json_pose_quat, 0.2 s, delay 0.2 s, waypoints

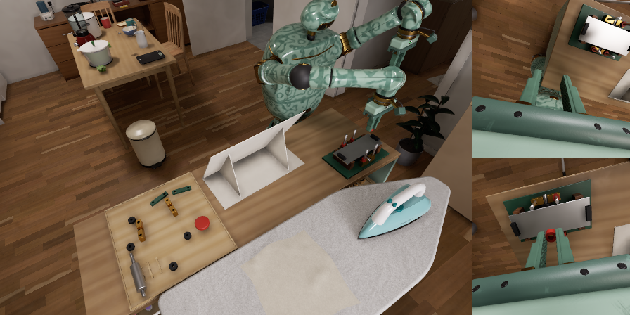R 592 -80 195, -1 0 -100, 3 -100 0, 16. L 472 129 333, 0 -1 -100, 10 -100 1, 32. Base. Camera 1049 -902 889, -63 30 -72, 49 87 -6
{"right": {"position": [0.592, -0.080, 0.195], "rotation": [0.001, 1.000, 0.015, -0.004], "gripper": 0.016}, "left": {"position": [0.472, 0.129, 0.333], "rotation": [0.003, 0.999, 0.049, -0.001], "gripper": 0.032}, "base": [0.000, 0.000, 0.000]}

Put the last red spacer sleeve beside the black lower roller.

{"right": {"position": [0.615, -0.052, 0.167], "rotation": [0.000, 1.000, 0.018, 0.000], "gripper": 0.000}, "left": {"position": [0.472, 0.128, 0.333]}}
